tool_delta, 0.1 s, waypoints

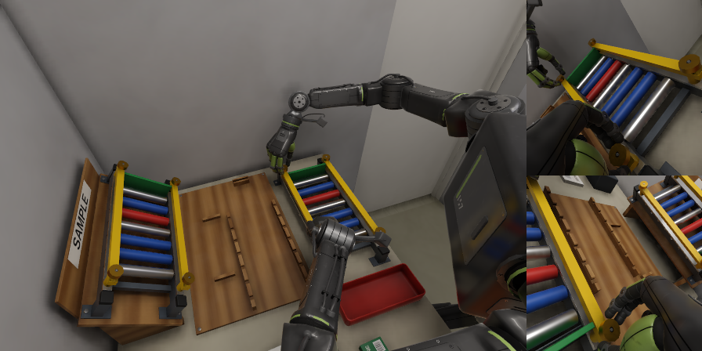R 27 686 744, 0 100 0, -63 0 -77, 28, tips 15 25 124, 23 68 126, 6 68 126, -10 40 66, -21 39 60. L 125 686 422, 0 100 0, -5 0 -100, 28, tips 15 -26 124, 23 -68 126, 6 -69 125, -10 -41 65, -21 -39 59. Base. Camera 782, -5 70 72, 100 6 0

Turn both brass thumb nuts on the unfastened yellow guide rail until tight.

R499500500500500505479t500505500i501493500m500495500r500500500l500500500 L499500500501500506491t500496500i500506499m500504500r500500500l501501499 B500500500
